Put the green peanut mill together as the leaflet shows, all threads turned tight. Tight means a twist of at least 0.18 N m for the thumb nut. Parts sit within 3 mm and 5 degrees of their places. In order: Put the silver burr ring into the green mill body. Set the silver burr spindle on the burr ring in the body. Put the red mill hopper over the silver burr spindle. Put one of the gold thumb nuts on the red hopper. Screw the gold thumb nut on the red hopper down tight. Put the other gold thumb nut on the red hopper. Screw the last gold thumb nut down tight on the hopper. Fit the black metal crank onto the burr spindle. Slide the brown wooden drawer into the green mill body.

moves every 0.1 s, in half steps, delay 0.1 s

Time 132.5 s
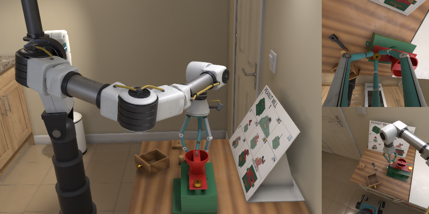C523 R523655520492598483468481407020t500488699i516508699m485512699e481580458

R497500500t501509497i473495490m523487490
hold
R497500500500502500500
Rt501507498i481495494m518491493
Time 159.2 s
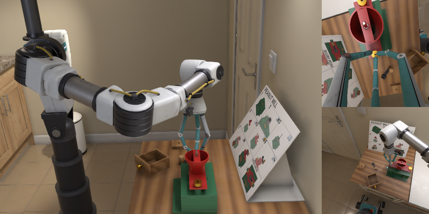C523 R522652520499599484438512577013t500482701i511505699m492506698e478582455

R497510497497636476500i498502501m495502504
R497510497497636476500m495503504
R497512497499620480500i498503501m494503504e493520499
R499512499498578487500m494503503
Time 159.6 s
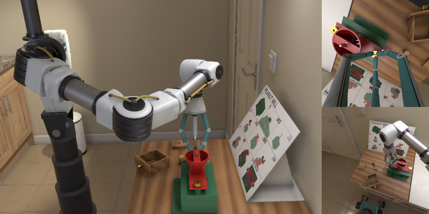C523 R522652520500599484515516597009t500488699i509504699m491505699e478586455

Ri500503501
hold
Ri501503502m495505503
Ri502503502
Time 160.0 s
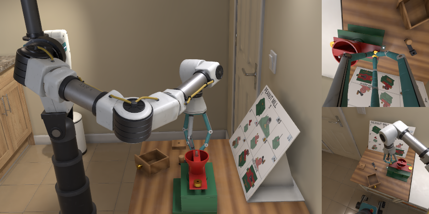C523 R522652520500599483538515591008t500488699i508505698m490504699e478587456

Rm495506503
R499508499i503503502
R499496499
R499490499499486504500m495506502
R497490500501444511500i504502502m496506502
R496492502501402517500m501500499
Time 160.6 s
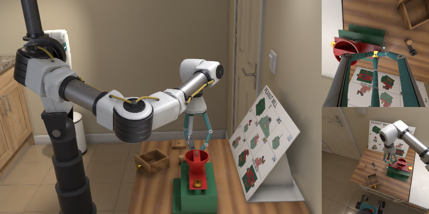C523 R522652519499599483536516592013t500488699i509507700m487508701e478587456

R496494502501378520500i500498499m504497498
R497496503501370523500i499498499m503496498
R497498503501368523500m502497499
R499498501501366523500
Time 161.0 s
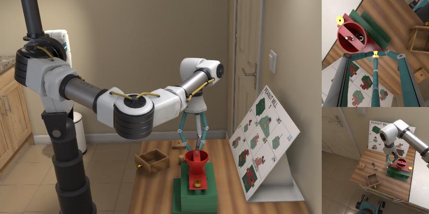C523 R522651519499599483461515591012t500488699i511506700m489507700e478583455

R497498503501366523500
R497496503501368523500
R499498501501368523500
R499498501501368523500
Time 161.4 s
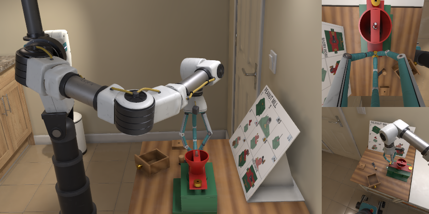C523 R522651519499599483410506542011t500488699i511506700m490506700e479580455

R497498500501366523500
R497496503501366523500
R497498503501368523500
R497498503501368523500
